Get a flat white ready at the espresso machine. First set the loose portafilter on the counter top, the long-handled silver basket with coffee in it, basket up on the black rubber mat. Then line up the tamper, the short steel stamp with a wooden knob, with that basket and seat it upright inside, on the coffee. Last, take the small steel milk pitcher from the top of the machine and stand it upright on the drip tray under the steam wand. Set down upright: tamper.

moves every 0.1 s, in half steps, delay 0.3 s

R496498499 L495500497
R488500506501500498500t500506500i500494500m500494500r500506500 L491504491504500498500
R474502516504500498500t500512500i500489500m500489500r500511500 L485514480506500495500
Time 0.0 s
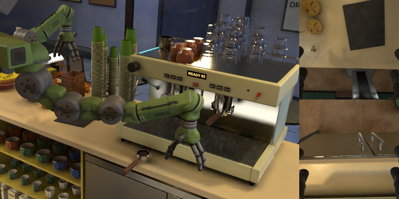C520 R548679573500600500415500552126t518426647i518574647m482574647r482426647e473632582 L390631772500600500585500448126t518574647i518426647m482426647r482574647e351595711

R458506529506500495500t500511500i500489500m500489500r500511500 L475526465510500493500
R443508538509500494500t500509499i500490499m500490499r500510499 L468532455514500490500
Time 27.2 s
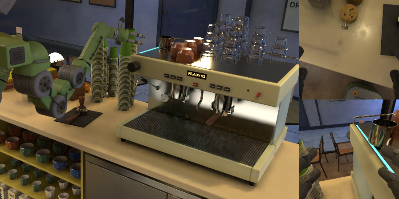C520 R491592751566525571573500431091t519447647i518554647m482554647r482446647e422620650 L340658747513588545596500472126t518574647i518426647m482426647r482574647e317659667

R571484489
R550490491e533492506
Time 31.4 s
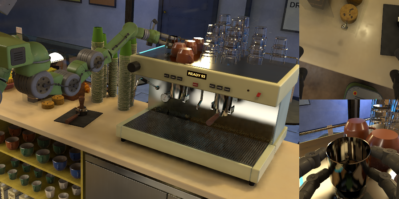C520 R535592748585524548549500413058t518463646i518537647m482535646r482462647e440604658 L340658747513588545596500472126t518574647i518426647m482426647r482574647e317658667

R444498396499502502500
R445502397498502503500
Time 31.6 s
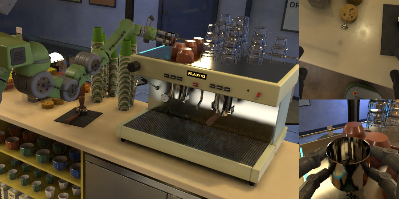C520 R530588742585524548549500413058t518463646i518537647m482535646r482462647e438608655 L340658747513588545596500472126t518574647i518426647m482426647r482574647e317658667

R445502397
R442500398
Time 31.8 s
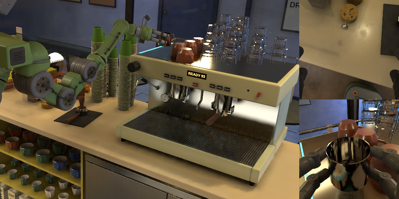C520 R524587732584525548549500413058t518463646i518537647m482535646r482462647e434615649 L340658746513588545596500472126t518574647i518426647m482426647r482574647e317658667

R441500397498500503500
R442500395
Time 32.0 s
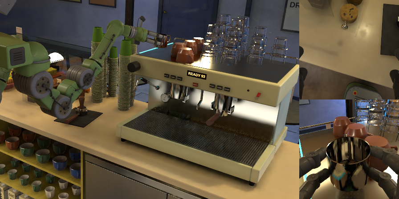C520 R518587721584525548549500413058t518463646i518537647m482535646r482462647e431621643 L340658746513588545596500472126t518574647i518426647m482426647r482574647e317658667

R442500395498502503500
R444502396
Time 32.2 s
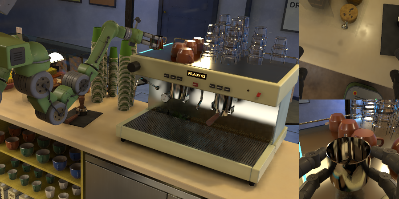C520 R514588713584526548549500413058t518463646i518537647m482535646r482462647e428626637 L340658747513588545596500472126t518574647i518426647m482426647r482574647e317658667

R445504397498502503500
R446518400
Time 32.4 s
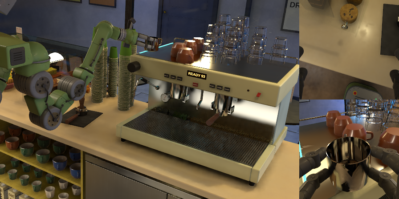C520 R508588703584527548550500413058t518463646i518537647m482535646r482462647e424630631 L340658747513588545596500472126t518574647i518426647m482426647r482574647e317658667

R447534406
R455562422
